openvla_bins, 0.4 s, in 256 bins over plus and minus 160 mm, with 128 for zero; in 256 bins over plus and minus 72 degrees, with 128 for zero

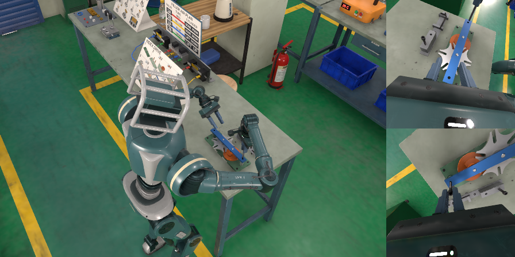R 259 105 1696, -2 68 74, -34 -70 63, 12. L 139 -24 1839, 52 84 16, -71 53 -47, 41. Base. Camera 1467, 1 -67 -74

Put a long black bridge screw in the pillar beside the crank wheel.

129 133 133 128 129 127 1 128 128 128 128 128 128 96 128 128 128
